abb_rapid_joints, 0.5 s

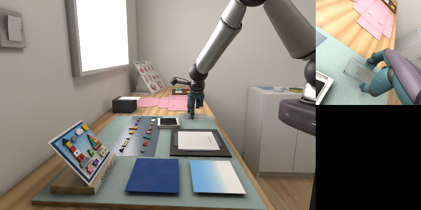R joints 3 47 -44 108 -11 22 82, 379 -361 851, 0 0 -100, -25 -97 0, 39, tips 15 20 124, 24 73 125, 7 73 125, -10 40 62, -21 40 56. Torso joints 655. Base. Camera 703 597 1123, -16 -96 -22, -99 17 -2
MoveAbsJ [2.8,47.3,-43.9,107.6,-11.4,21.8,82.3], vmax, fine, tool0;
g_MoveTo 38.8;
Set_thumb [15.4,19.5,124.1];
Set_index [23.8,73.3,125.1];
Set_middle [6.6,73.3,125.0];
Set_ring [-9.6,39.9,62.0];
Set_little [-20.8,39.6,55.9];
Set_torso [655.1];
Set_base [0.0,0.0,0.0];

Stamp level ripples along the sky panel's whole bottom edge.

MoveAbsJ [1.9,41.6,-44.1,108.3,-14.9,23.6,79.7], vmax, fine, tool0;
g_MoveTo 24.1;
Set_thumb [16.7,39.1,119.8];
Set_index [22.7,63.2,123.2];
Set_middle [6.2,63.7,122.3];
Set_ring [-9.5,40.3,57.7];
Set_little [-21.1,40.7,52.3];
Set_base [-0.2,-0.2,0.0];
